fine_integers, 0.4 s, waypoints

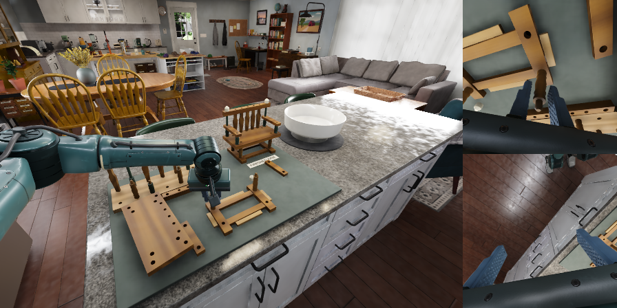R 337 -333 407, 0 0 -100, 0 100 0, 110. L 542 150 74, 28 5 -96, -18 98 0, 26. Base. Head 10 33. Camera 117 16 516, 83 15 -54, 17 -98 0
33713,-33273,40723,6,31411,25,11000,54190,14964,7416,-2517,28481,320,2637,0,0,0,1744,5689

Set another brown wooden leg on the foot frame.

33719,-33283,40705,8,31412,29,11000,54247,15064,7904,-2528,28468,316,2990,7,-9,0,1744,5689
